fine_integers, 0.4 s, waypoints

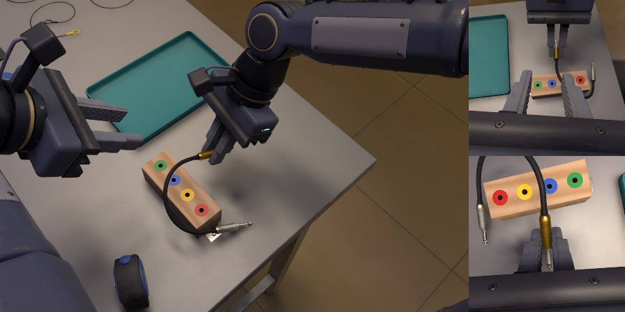R 543 79 929, 0 44 -90, 100 1 0, 11. L 560 197 1066, 3 -71 -70, -100 3 -7, 34. Camera 251 262 1499, 41 -31 -86, -55 -83 4
54340,7905,92906,-19604,-19783,-4543,1072,56007,19691,106640,17114,-18270,7949,3397

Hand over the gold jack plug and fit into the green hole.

54893,8588,96827,-17499,-18156,-6590,0,56211,18889,106310,17485,-17716,8109,3397
